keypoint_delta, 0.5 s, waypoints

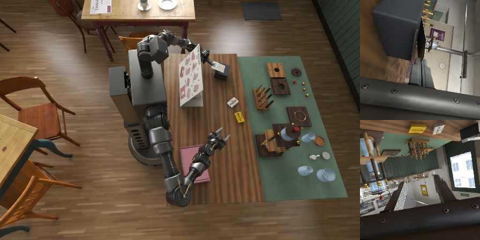R 344 1208 411, 67 34 66, -70 0 71, 56. L 339 1375 1086, 68 4 -73, 2 -100 -3, 0. Base. Camera 2249, 4 92 38, 100 -4 0

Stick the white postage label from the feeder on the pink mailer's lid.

R499499499500501501500501501 L475475507500505501500496501
